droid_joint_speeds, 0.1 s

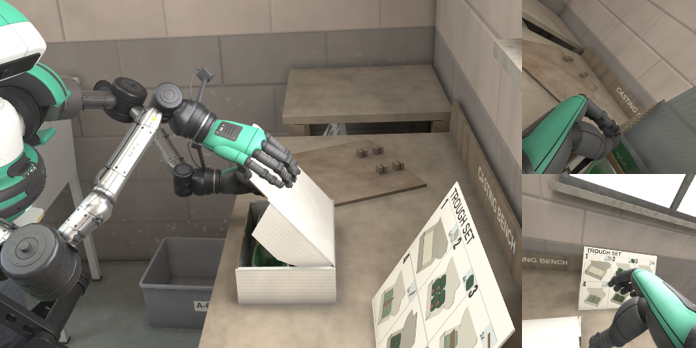R joints 81 34 -52 104 34 -90 82, 625 -108 308, 37 28 -88, 87 -45 22, 86, tips 15 -4 124, 21 97 125, 4 97 125, -12 97 122, -27 95 107. L joints 68 60 -91 112 151 62 14, 609 203 127, 85 -52 -13, -52 -85 1, 2, tips 15 -35 125, 24 -51 126, 6 -52 125, -10 -43 56, -22 -42 51. Torso joints 229. Base. Camera 741 -1213 832, -11 90 -43, 99 9 -6

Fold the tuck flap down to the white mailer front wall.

[0.32, -0.56, -0.23, -0.58, 0.11, -0.07, -0.58, 0.10, 0.000, 0.000, 0.000, 0.000, 0.000, 0.000, 0.000, 0.000, 0.000, 0.000, 0.000, 0.000, 0.000, 0.000, 0.000, 0.00, 0.00, 0.00, 0.00, 0.00, 0.00, 0.00, 1.00, 0.000, 0.000, 0.000, 0.000, 0.000, 0.000, 0.000, 0.000, 0.000, 0.000, 0.000, 0.000, 0.000, 0.000, 0.000, 0.000, 0.000, 0.000, 0.00]
